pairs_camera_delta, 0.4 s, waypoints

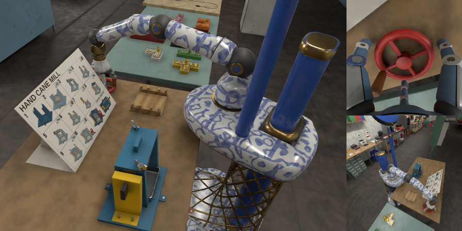R -356 -155 1354, -7 76 64, -38 -62 69, 142, tips 0 -82 146, 71 41 147, -71 41 146. Base. Camera 807, 8 -76 -65

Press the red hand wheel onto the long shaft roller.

position x=+0 y=+1 z=+1 rotation rx=+0.0 ry=-0.1 rz=+0.1 grip=-13 thumb thumb_x=+0 thumb_y=+12 thumb_z=+0 index index_x=-10 index_y=-6 index_z=+0 middle middle_x=+10 middle_y=-6 middle_z=+0 | base forward=+0 left=+0 turn_left=+0.0
